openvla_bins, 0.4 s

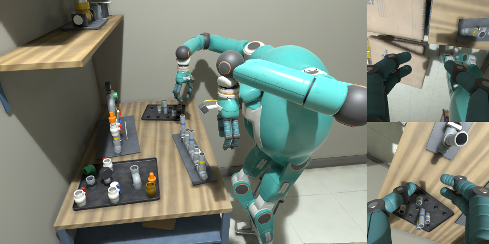R 3 -131 1337, 2 87 49, -77 32 -55, 38, tips 0 -28 145, 12 27 147, -12 27 146. L 129 52 774, 3 87 50, -17 -49 86, 51, tips 0 35 145, 12 -33 147, -12 -33 147. Base. Camera 745, -3 -87 -49

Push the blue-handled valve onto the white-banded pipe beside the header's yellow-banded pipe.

128 128 128 128 128 128 75 128 128 128 128 128 128 128 128 128 128 128 128 128 128 128 103 128 128 128 128 128 128 128 128 128 130 136 81
